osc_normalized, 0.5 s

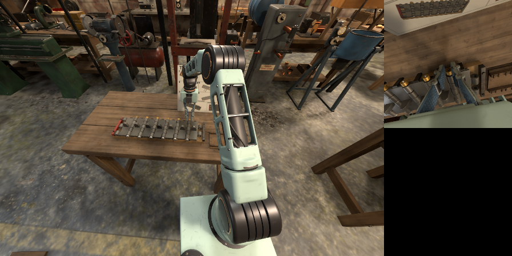R 578 100 50, -19 2 -98, -15 -99 0, 17. Base. Camera -4 129 642, 64 -5 -77, -8 -100 0

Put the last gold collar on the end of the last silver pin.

[-0.012, 0.000, 0.001, -0.001, 0.000, 0.001, 0.53, 0.000, 0.000, 0.000]
